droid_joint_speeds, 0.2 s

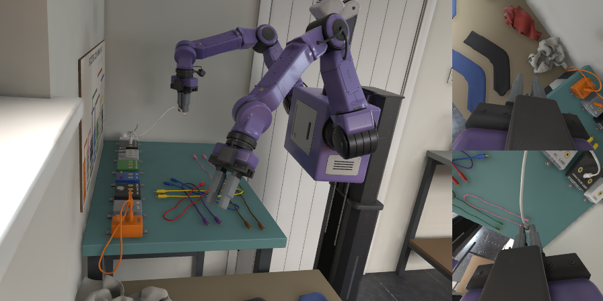R joints 153 24 22 91 120 90 125, 520 -259 1040, -4 -5 -100, 77 -64 0, 10. L joints 162 -15 -27 123 16 -21 28, 466 445 994, 34 42 -84, 77 -64 -1, 20. Torso joints 685. Base. Camera 589 1173 1349, -17 -94 -31, -98 14 11

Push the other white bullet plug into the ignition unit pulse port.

[-0.30, 0.23, 0.25, 0.02, 0.23, -0.87, 0.56, 1.00, 0.02, 0.00, 0.00, 0.02, 0.00, 0.00, 0.00, 0.78, 0.000, 0.000, 0.000, 0.00]
